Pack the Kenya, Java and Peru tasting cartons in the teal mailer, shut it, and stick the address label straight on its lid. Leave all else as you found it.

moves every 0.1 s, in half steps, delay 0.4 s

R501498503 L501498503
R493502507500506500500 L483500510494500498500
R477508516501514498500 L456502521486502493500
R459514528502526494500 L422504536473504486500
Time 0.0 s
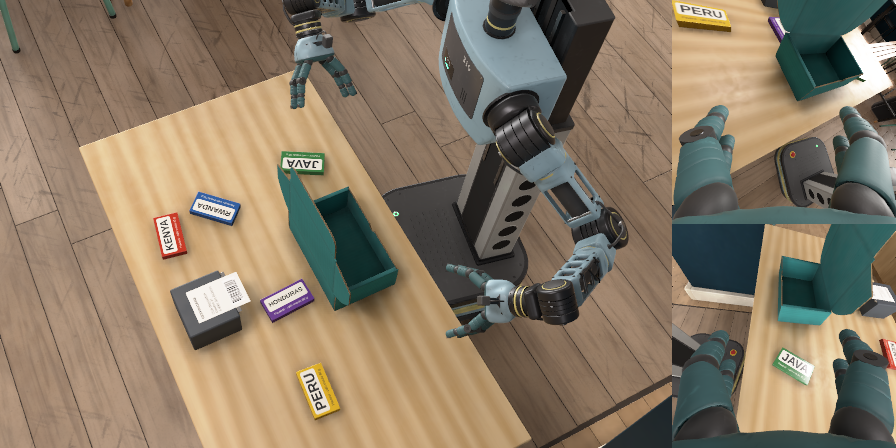C560 R502840527524562425413480455112t519434631i519566631m481566631r481434631e522855617 L572855411429565529500460592112t519566631i519434631m481434631r481566631e650853451

R441520537503536492500 L391506549462504481500
R429524543503544492500 L373506558456504479500
R422526546503548492500 L362508563453504480500
R422526546504550491500 L372506560456504482500
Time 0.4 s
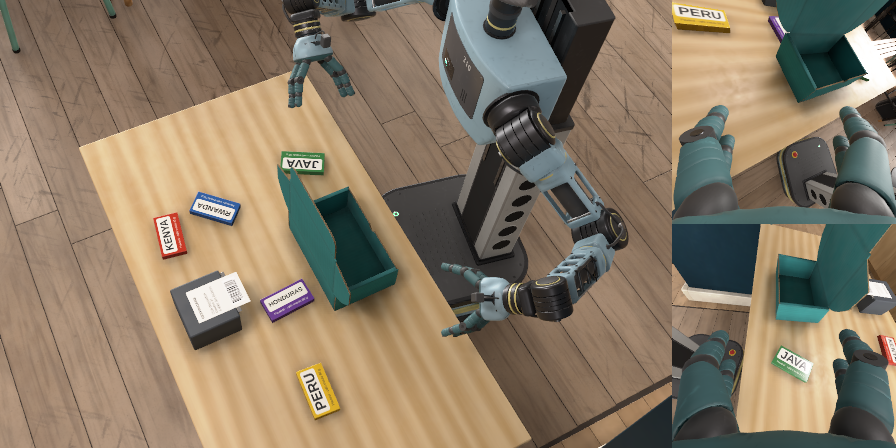C560 R500840528521562425411481459112t519434631i519566631m481566631r481434631e522855617 L568856412431567526500463593112t519566631i519434631m481434631r481566631e650853451

R422526546504550491500 L392506552462504484500
R422526546504550491500 L424502537474504489500
R422526546506550492500 L455502523
R422526546506550492500 L482500512491502499500
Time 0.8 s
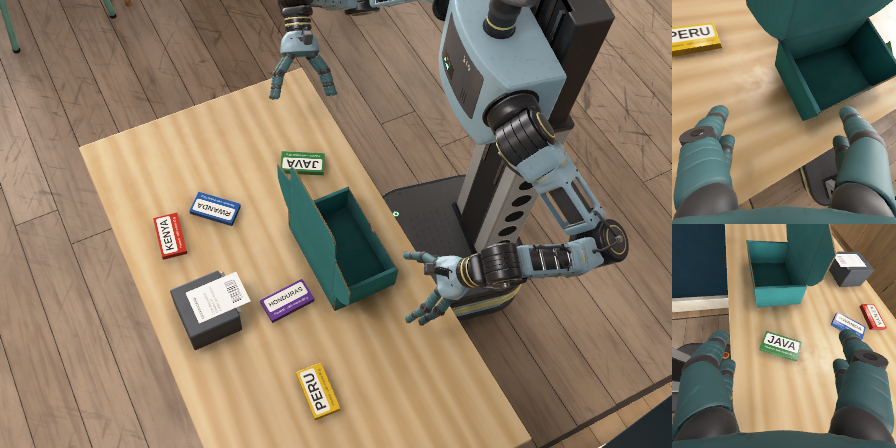C560 R489844534507562422403486479112t519434631i519566631m481566631r481434631e525855622 L549858420440580511499485599112t519566631i519434631m481434631r481566631e647848441

R422526546506550492500
R422526546504550491500 L501498503
R420526547504550491500
R421526545503550492500
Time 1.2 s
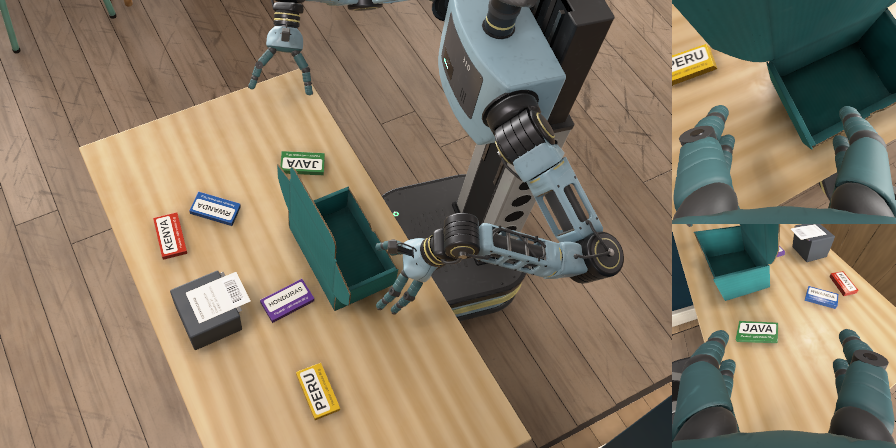C560 R477848540492564424400491502112t519434631i519566631m481566631r481434631e528855627 L537858425446584501500499600112t519566631i519434631m481434631r481566631e639839429

R422526543505548493500
R430522539505544493500
R441520533505538493500
R460514523503528495500
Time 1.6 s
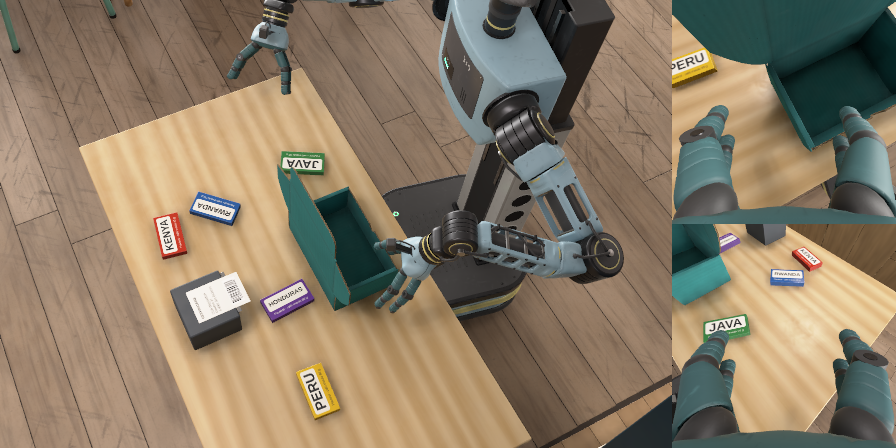C560 R465852547476567429404496528112t519434631i519566631m481566631r481434631e528854628 L537858426446584500501500600112t519566631i519434631m481434631r481566631e638839428

R478508514
hold
hold
hold
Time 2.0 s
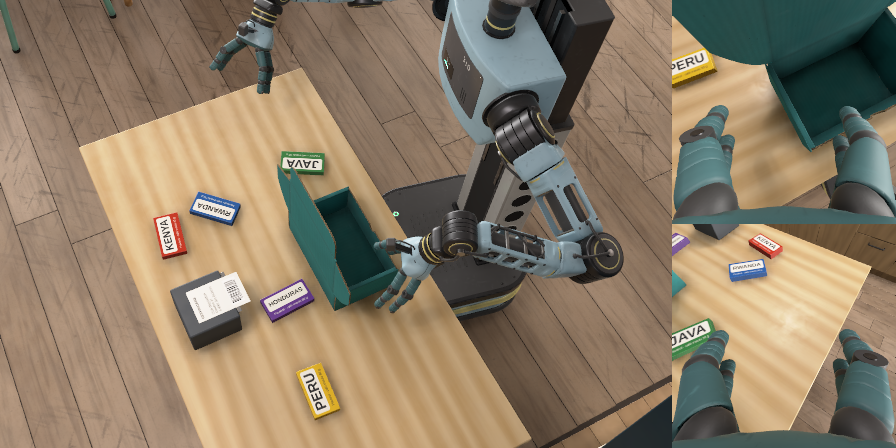C560 R452856554463570439414499552112t519434631i519566631m481566631r481434631e527854628 L536858426445584500501500600112t519566631i519434631m481434631r481566631e638839428

R502498501
hold
hold
R503496502 L502498501
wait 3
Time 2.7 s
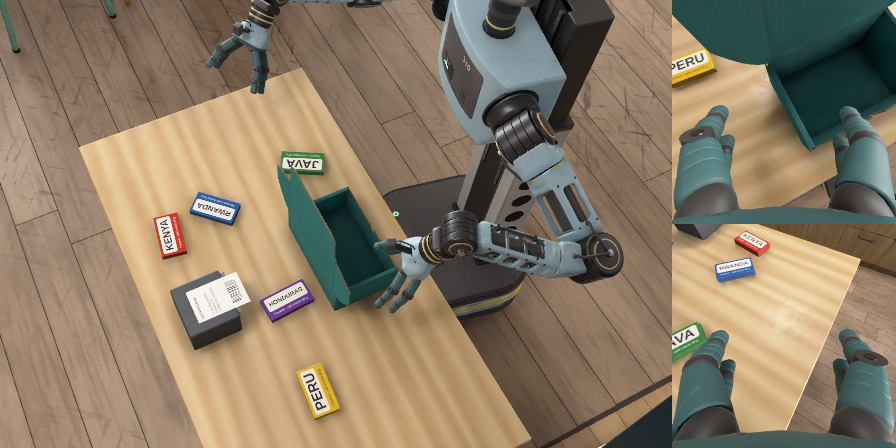C560 R450857556460571442417499556112t519434631i519566631m481566631r481434631e527854627 L536859426446584500501500600112t519566631i519434631m481434631r481566631e638839428

hold
B502502505
B506507517
B512514533
L501502496 B517521549
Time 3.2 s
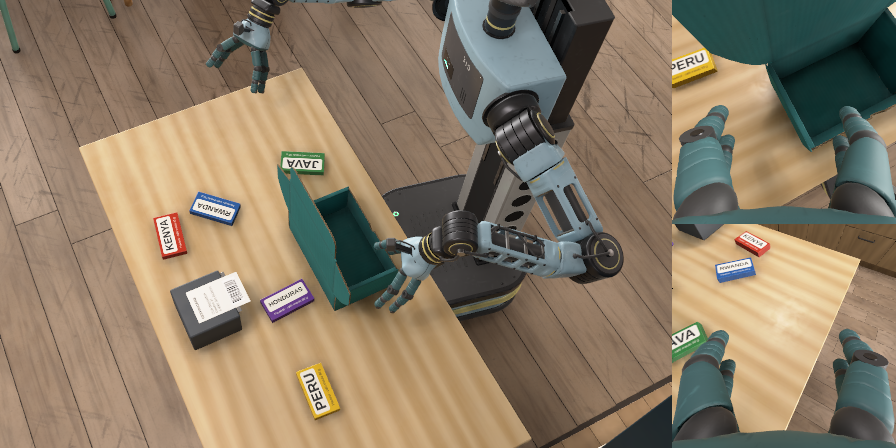C560 R450857556460571442417499556112t519434631i519566631m481566631r481434631e527854628 L536858426446584500501500600112t519566631i519434631m481434631r481566631e638839428

B522526561
B524530569
B525531571
B524530570
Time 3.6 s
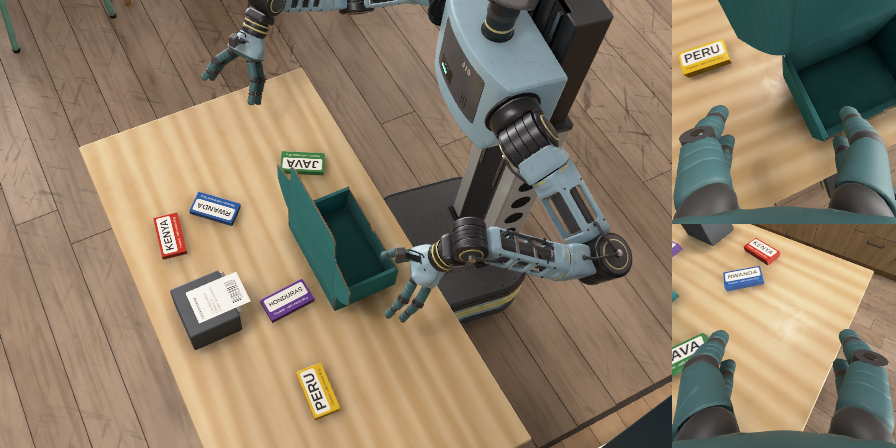C560 R447857542464570439414499550112t519434631i519566631m481566631r481434631e522854620 L542858418446584496494501600112t519566631i519434631m481434631r481566631e642839427

B522527564
B518523553
B514517539
B508509523
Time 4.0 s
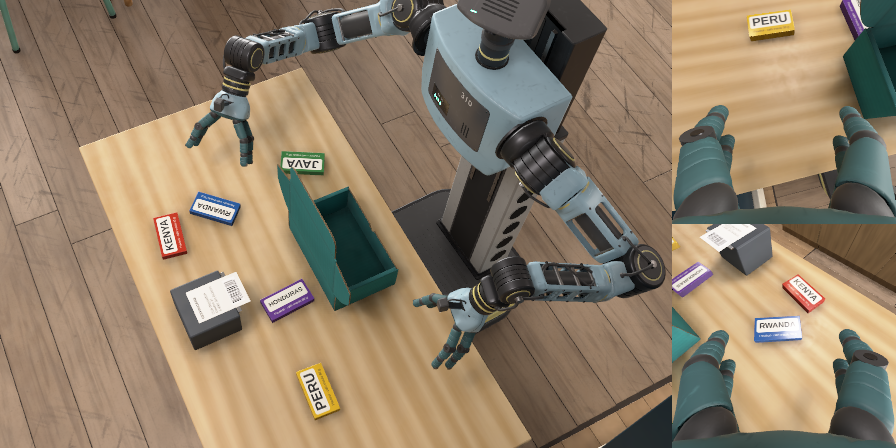C560 R445857495477571433405499532112t519434631i519566631m481566631r481434631e503854589 L563859392447584486474500597112t519566631i519434631m481434631r481566631e658839422

hold
hold
hold
hold
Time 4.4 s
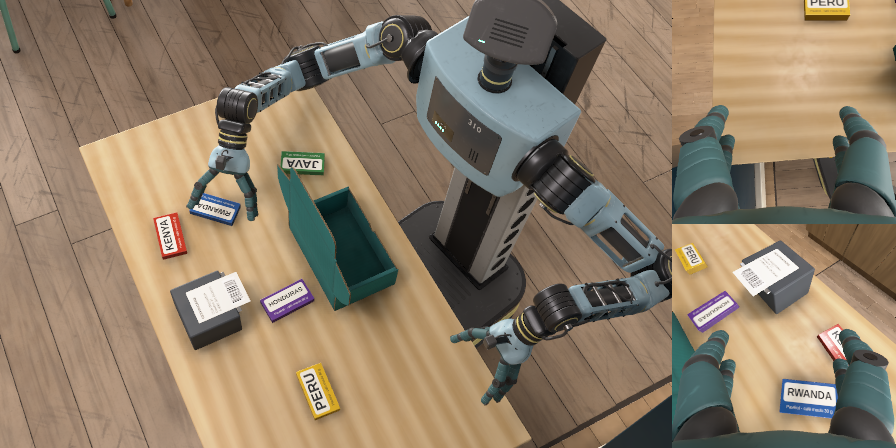C560 R450857462486571431402499518112t519434631i519566631m481566631r481434631e492854561 L581859377450584479461500592112t519566631i519434631m481434631r481566631e672839420

hold
hold
hold
hold
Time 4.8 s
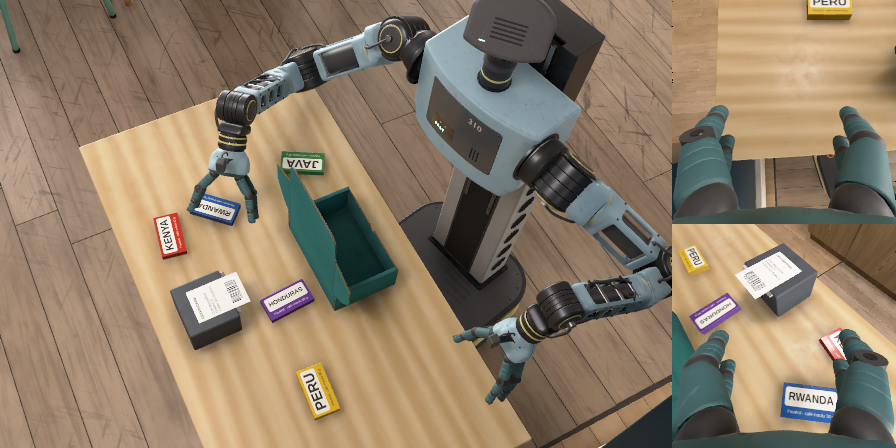C560 R450857462487570430402499518112t519434631i519566631m481566631r481434631e492854558 L581858378450584478461501592112t519566631i519434631m481434631r481566631e673839420

R493502503501510498500 L483508500496502509500
R486504503502520497500 L461520497495504518500
R476506503505532496500 L431536499491504530500
R469508506506540495500 L408548500490502536500
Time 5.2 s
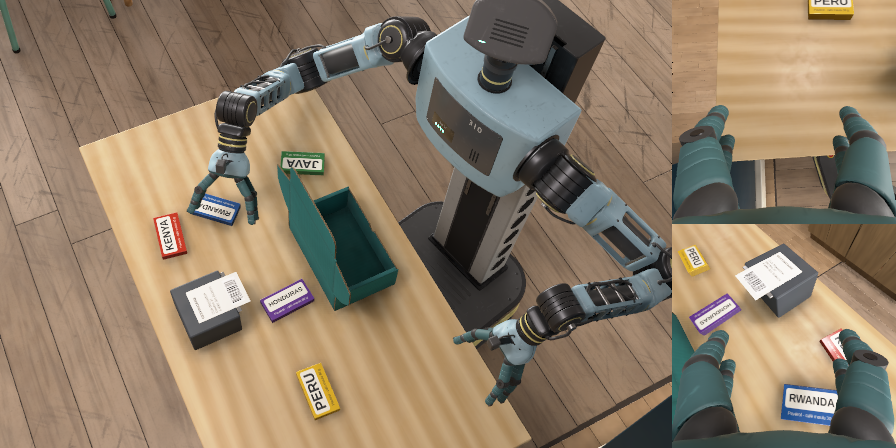C560 R450857461487571430402499518112t519434631i519566631m481566631r481434631e492854558 L581858377450584478460500592112t519566631i519434631m481434631r481566631e673839420

R465508505506546495500 L391556507490496539500
R462510506506548495500 L381560515491492538500
R462510506506550495500 L374556525494486530500
R462510506507550493500 L370550530498484521500e421522431
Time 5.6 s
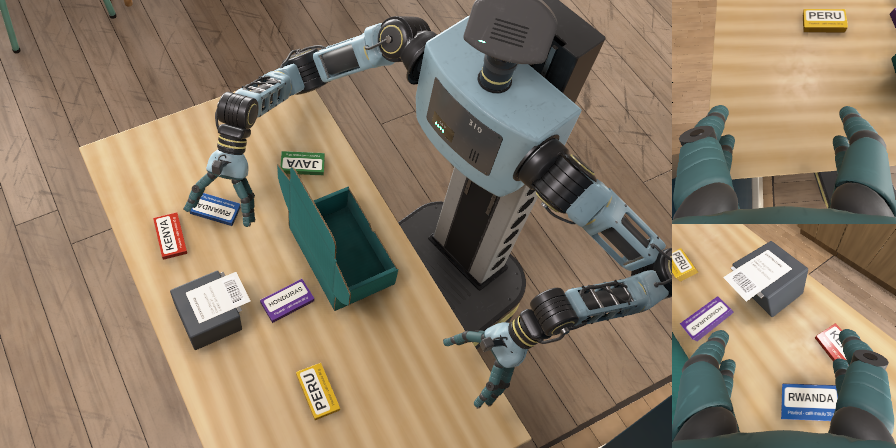C560 R448857462482572433403500526112t519434631i519566631m481566631r481434631e491854558 L576861376444580477462500592112t519566631i519434631m481434631r481566631e673840421

R463510504507548493500 L369532524501486506500e393540426
R463510504507548493500 L369512514503490495500
R463510504508548496500 L366490500506498485500
R463510504508548496500 L361474494507504476500
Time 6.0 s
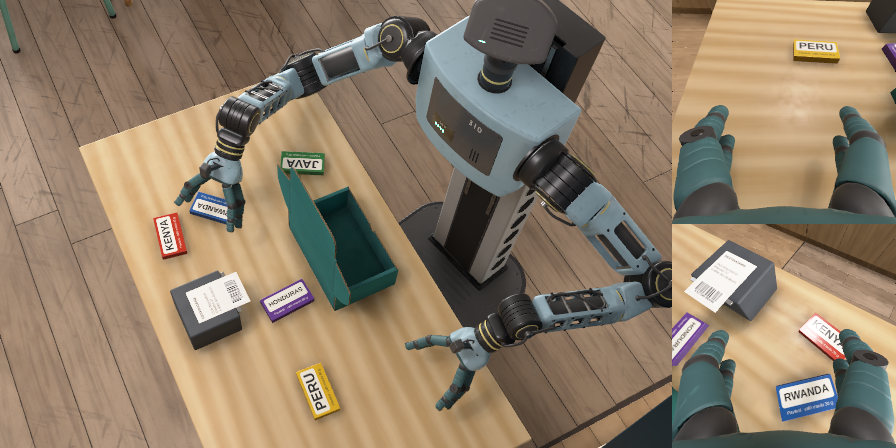C560 R441859463467575443414502552112t519434631i519566631m481566631r481434631e491854554 L556871378431566470457496590112t519566631i519434631m481434631r481566631e668842416

R462510506508548496500 L360460489509510470500
R463510504507548493500 L361450487508516467500
R462508506507548493500 L380448488507516468500
R463510504506548495500 L403452489505516472500
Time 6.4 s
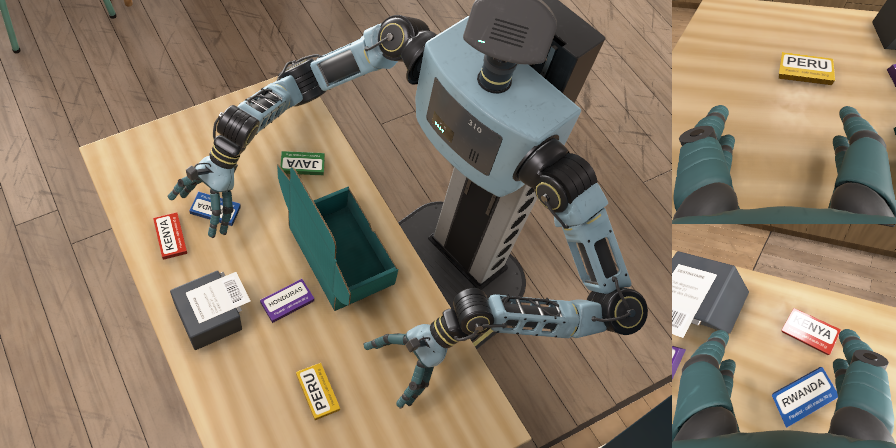C560 R435861463457579456430503572112t519434631i519566631m481566631r481434631e490853549 L536874379434568468452495588112t519566631i519434631m481434631r481566631e650850406

R468508505506544495500 L436464495504510481500
R473506504505536496500
R484502501504524498500 L486488500
L497494501
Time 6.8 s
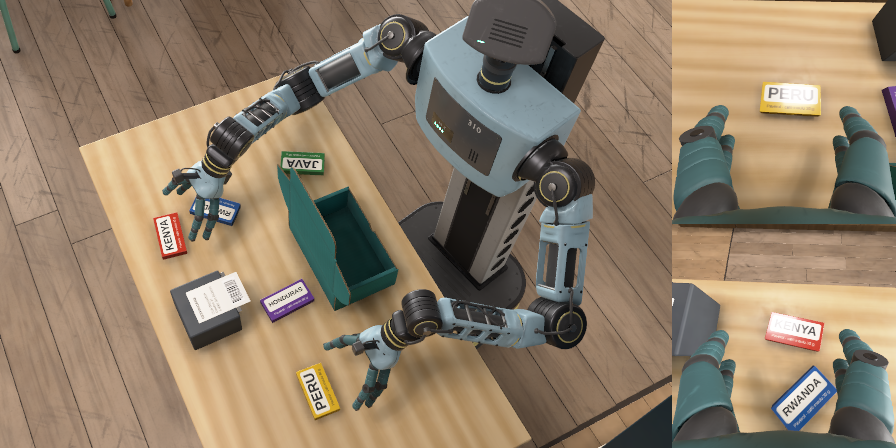C560 R428863464451582471451502587112t519434631i519566631m481566631r481434631e489852542 L516868377445580476457498590112t519566631i519434631m481434631r481566631e620852400

R499498502
hold
hold
hold
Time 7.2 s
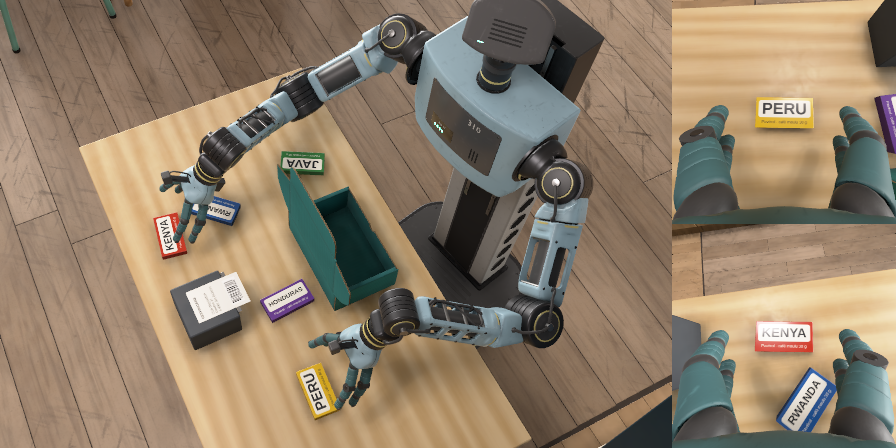C560 R424864465448584482468500595112t519434631i519566631m481566631r481434631e489849535 L509864376450584478460500592112t519566631i519434631m481434631r481566631e607848399

R486524495
R472548491
R460566487
R459572486
R460570487
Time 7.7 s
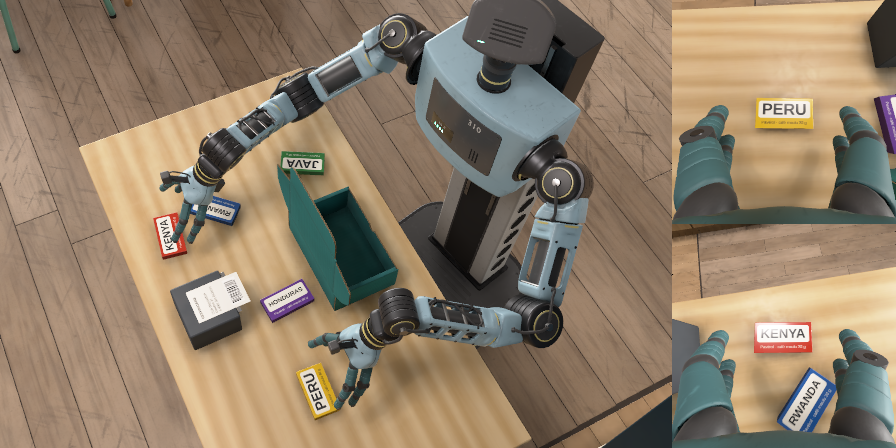C560 R424865465448584483469500595112t519434631i519566631m481566631r481434631e489849534 L509864376450584478460500592112t519566631i519434631m481434631r481566631e607848399

R464562490e499492480
R476542493
R487522498
hold
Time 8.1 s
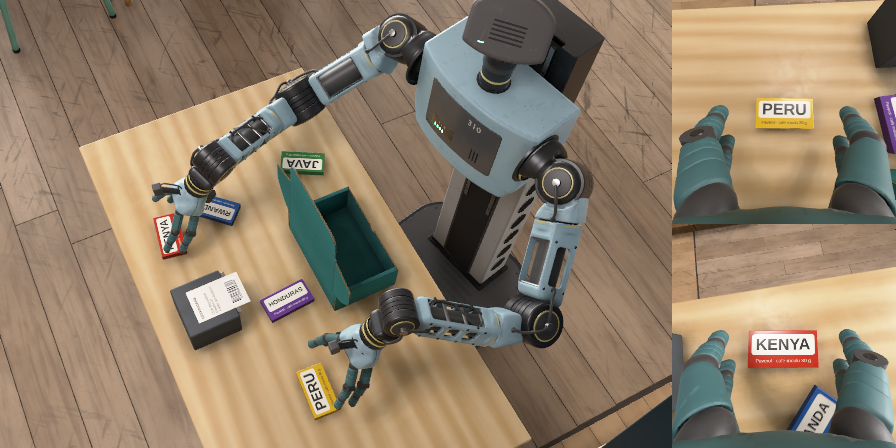C560 R418874463448584484470500595112t519434631i519566631m481566631r481434631e489849532 L509864376450584478460500592112t519566631i519434631m481434631r481566631e607848399

hold
hold
hold
Rm500502499r500498499
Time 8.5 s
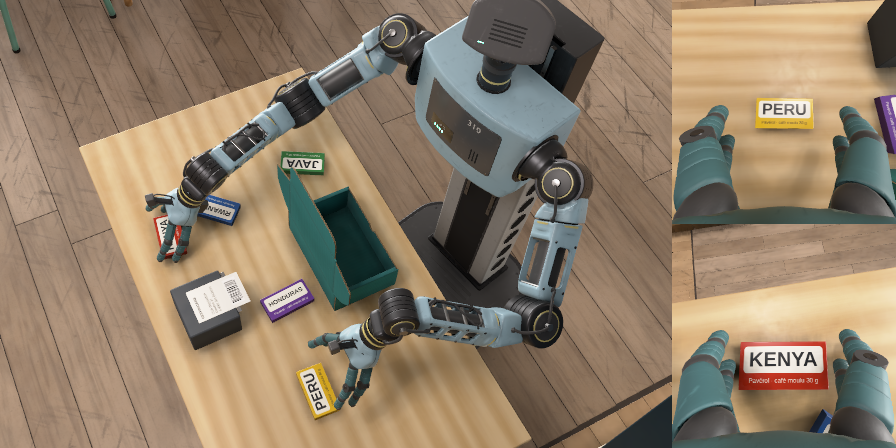C560 R414881461448584483469500595112t519434631i519566631m481566631r481434631e489849530 L509864376450584478460500592112t519566631i519434631m481434631r481566631e607849399

Rm500494502r500506502
Rm500494502r500506502
Rm500494502r500506502
Rm500494502r500506502
Rm500494502r500506502
Rm500494502r500506502
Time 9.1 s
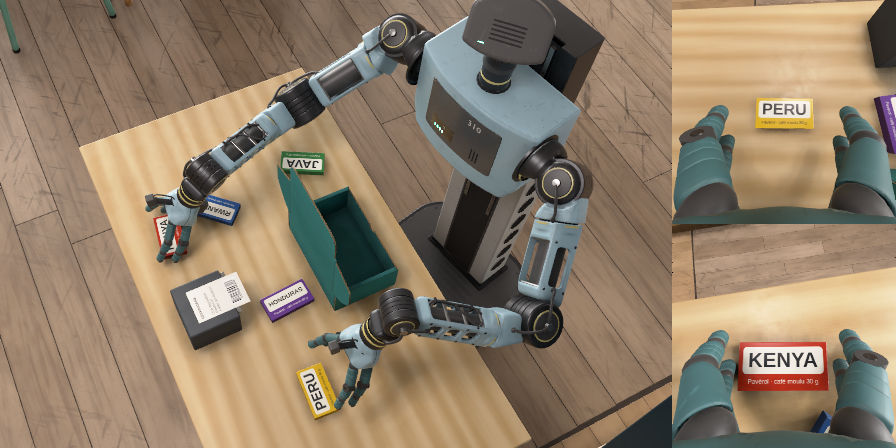C560 R414881461448584483469500595112t519434631i519566631m481566631r481434631e489849530 L509864376450584478460500592112t519566631i519434631m481434631r481566631e607848399

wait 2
L486524495500502500500
L472548491
L460568487
L457574485
L460570484
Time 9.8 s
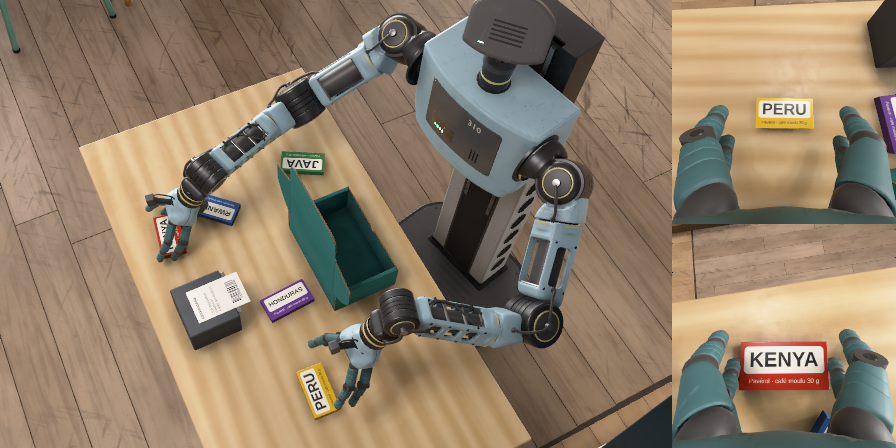C560 R414881461448584483469500595112t519434631i519566631m481559634r481440633e489849530 L509864376450584478460500592112t519566631i519434631m481434631r481566631e607848399

L466562486
L478544490
hold
L496508499
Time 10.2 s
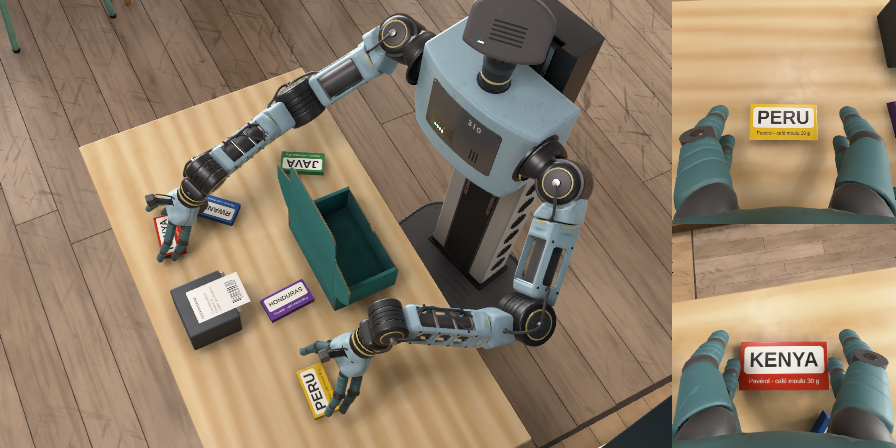C560 R414881461448584483469500595112t519434631i519566631m481559634r481441633e489849530 L505871375450584479461500592112t519566631i519434631m481434631r481566631e603850401

hold
hold
hold
Lm500498499r500502499
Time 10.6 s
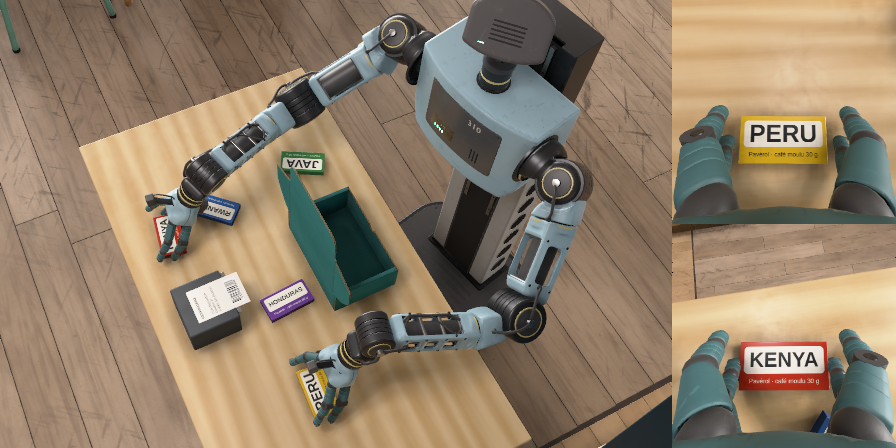C560 R414881461448584483469500595112t519434631i519566631m481559634r481441634e489849530 L500881372450584479461500592112t519566631i519434631m481434631r481566631e600851403

Lm500502500r500498500
Lm500506502r500494502
hold
Lm500506502r500494502
Lm500506502r500494502
Lm500506502r500494502
Lm500506502r500494502
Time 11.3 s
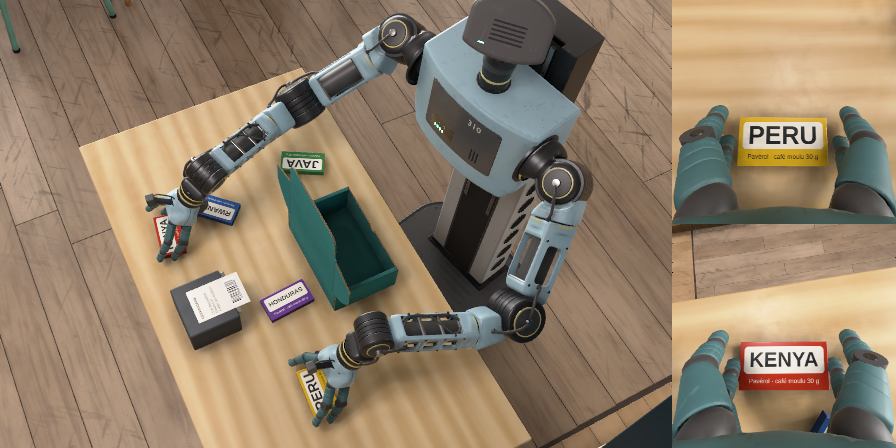C560 R414881461448584483469500595112t519434631i519566631m481559634r481440634e489849530 L499881372450584479461500592112t519566631i519434631m481435631r481565631e600852403

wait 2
R502480501 L513472502500498500500
R500458500 L529446503500494500500e517484482
R502432501 L559420506500490500500
R502416501 L588408509500484500500
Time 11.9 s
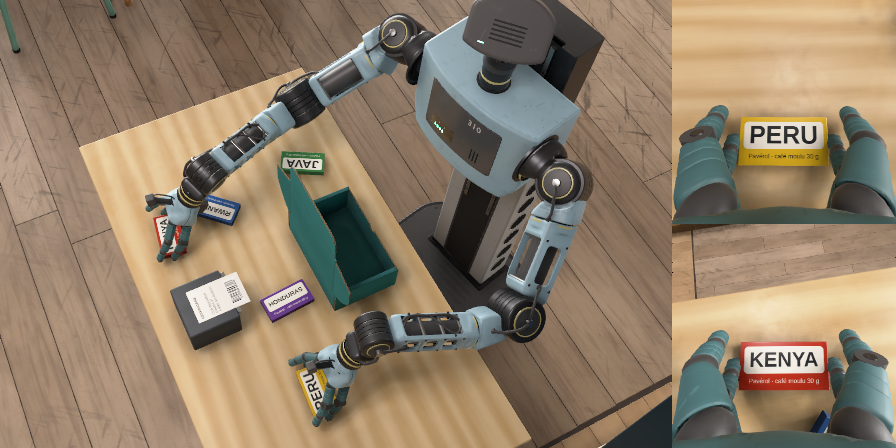C560 R414881461448584483469500595112t519434631i519566631m481559634r481440633e489849530 L499881372450584479461500592112t519566631i519434631m481441633r481559633e600852403

R503418502 L610404513500480500500
R503430502 L622404513501478498500
R502454501 L626408514501478498500
R502474501 L626408514501478498500
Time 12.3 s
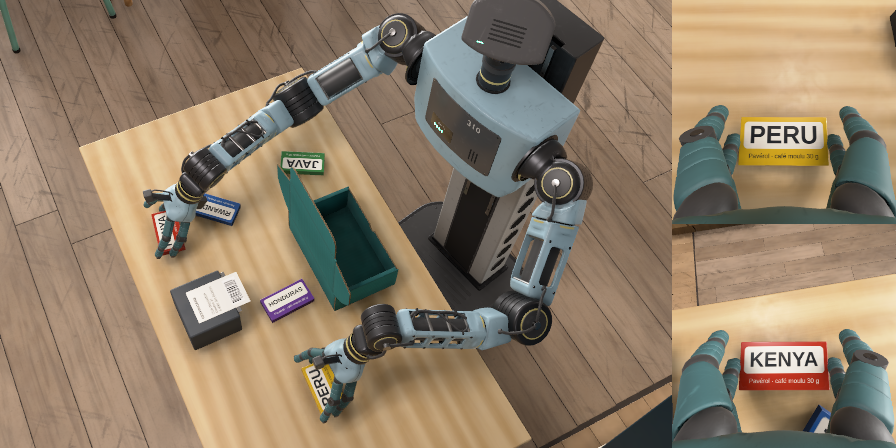C560 R414875461448584483469500595112t519434631i519566631m481559634r481441634e489847530 L504873373450584477458500591112t519566631i519434631m481441633r481559633e602850401

L625410516501478498500
L624412514499478497500
L607422513499480497500
L588436509499484497500e552462487
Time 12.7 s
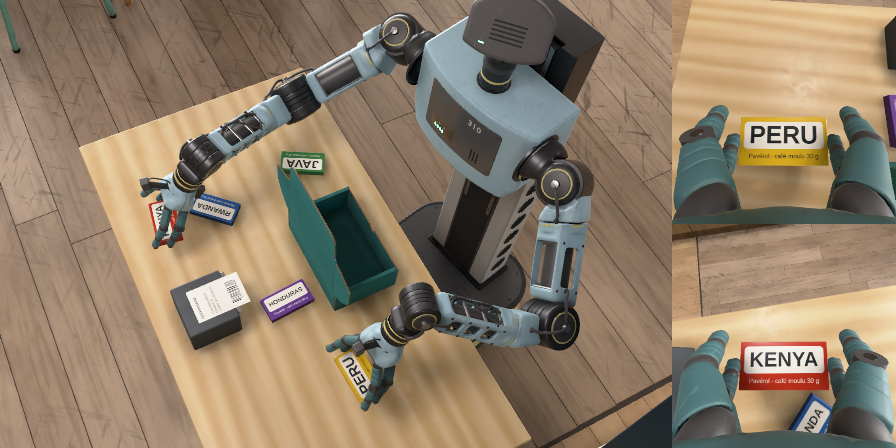C560 R414866461448584483469500595112t519434631i519566631m481559634r481441634e487844528 L520860374452583472449500586112t519566631i519434631m481441633r481559634e615848397

L558458508e537468489
L533478505501494498500e523476491
hold
hold
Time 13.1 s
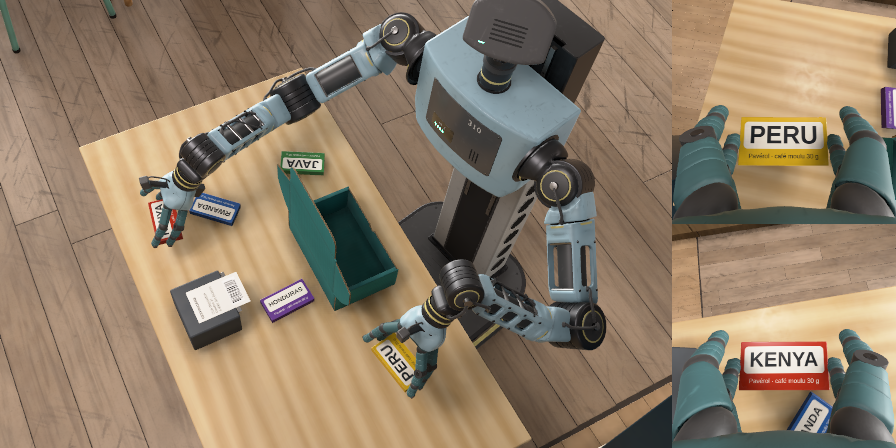C560 R414864461448584483469500595112t519434631i519566631m481559634r481441634e487843528 L540846376456583466439500579112t519566631i519434631m481441633r481559634e626844395

hold
hold
hold
L502498501 B499500499
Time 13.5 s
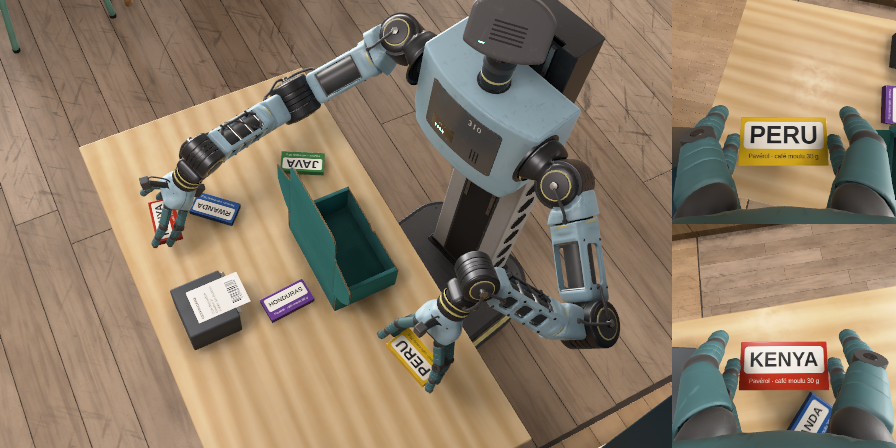C560 R414864461448584483469500595112t519434631i519566631m481559634r481441634e487843528 L545842376458584465436500577112t519566631i519434631m481441633r481559634e631840394

B491501490
B476503474
B460506457
B450508446
B448509444
B454508450
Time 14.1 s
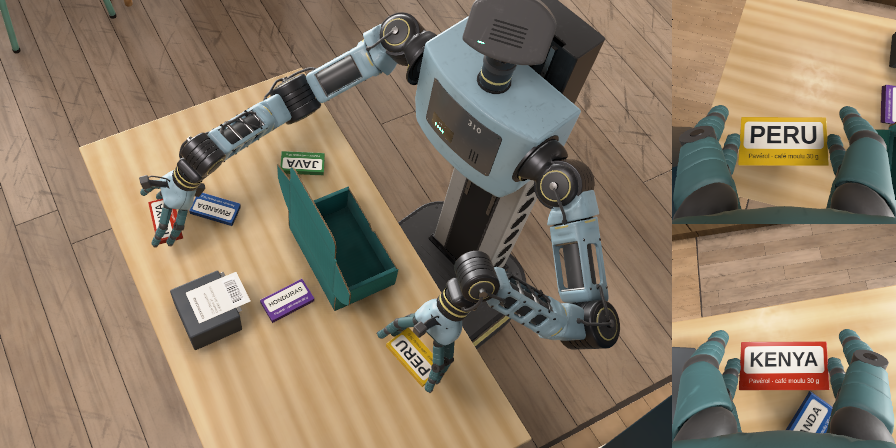C560 R414865463448584484470500595112t519434631i519566631m481559634r481441634e488843530 L545842377458584466437500578112t519566631i519434631m481441633r481559634e631840394

B466505463
B483502481
hold
hold
